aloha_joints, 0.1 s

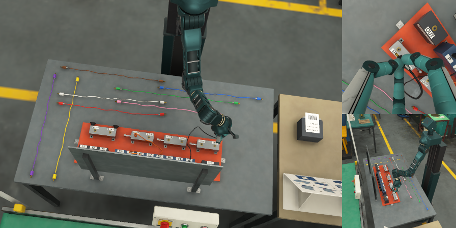R joints -15 25 103 47 -107 109, 498 203 180, 19 13 -97, 25 -96 -8, 1, tips 0 0 148, 12 7 151, -11 6 151. Torso joints 775. Base. Camera 1125 -113 1927, -39 3 -92, -6 100 6
[-0.262, 0.438, 1.793, 0.819, -1.866, 1.903, 0.01, 0.000, 0.000, 0.148, 0.012, 0.007, 0.151, -0.011, 0.006, 0.151, 0.775, 0.000, 0.000, 0.000]

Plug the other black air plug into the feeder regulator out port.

[-0.313, 0.513, 1.717, 0.677, -1.936, 1.824, 0.11, 0.000, 0.015, 0.137, -0.014, -0.008, 0.130, 0.016, -0.010, 0.129, 0.775, 0.000, 0.000, 0.000]
